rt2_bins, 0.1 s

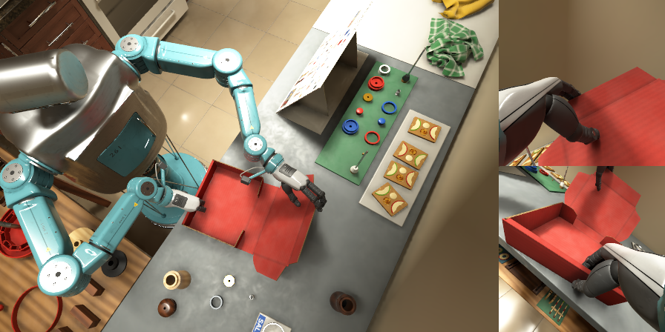R 434 -37 23, -5 17 -99, 99 12 -3, 4, tips 15 38 124, 21 56 124, 5 58 124. L 769 114 161, 67 -27 -69, -74 -12 -66, 64, tips 16 -9 124, 21 -89 125, 4 -86 125. Base. Camera 794 -93 984, -26 25 -93, 85 52 -10

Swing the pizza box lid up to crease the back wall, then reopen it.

0 128 128 128 128 128 128 255 128 128 128 128 128 128 128 128 128 123 127 125 130 114 128 91 128 128 128 128 128 128 128 128 128 128 128 128
